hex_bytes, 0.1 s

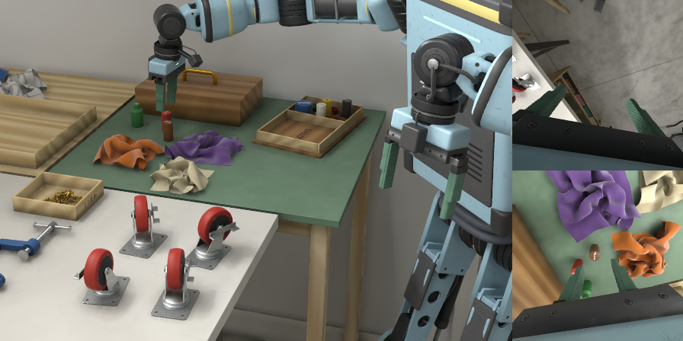R -218 784 1970, -8 100 1, -35 -2 -94, 48. L 243 593 1127, -12 99 -8, 62 1 -78, 110. Base. Camera 1748, 0 44 90, 100 -1 0

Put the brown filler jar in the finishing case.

8077FC81D7F47FB7FA8F6800800800800800800000800800800
